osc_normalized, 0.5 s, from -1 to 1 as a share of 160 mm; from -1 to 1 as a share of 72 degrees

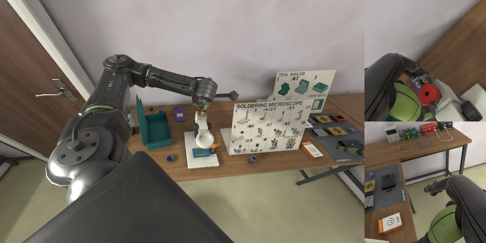R 633 -282 272, 66 17 -73, 25 -97 0, 96, tips 15 -11 123, 23 103 125, 7 105 125, -10 40 66, -21 39 59. L 466 273 236, 1 0 -100, -78 -62 -1, 31, tips 15 -24 124, 24 -70 125, 6 -70 125, -10 -40 65, -21 -39 58. Base. Head 43 50. Camera 81 53 668, 48 44 -76, 68 -74 0

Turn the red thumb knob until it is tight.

[0.000, 0.000, 0.000, 0.000, 0.000, 0.000, -1.00, 0.000, 0.000, 0.000, 0.000, 0.000, 0.000, 0.000, 0.000, 0.000, 0.000, 0.000, 0.000, 0.000, 0.000, 0.000, 0.001, -0.003, -0.001, -0.001, 0.003, -0.433, 0.70, -0.001, -0.031, -0.011, -0.003, 0.026, -0.004, -0.004, 0.027, -0.005, 0.001, 0.002, -0.028, 0.004, -0.004, -0.017, 0.000, 0.000, 0.000, 0.000, 0.000]
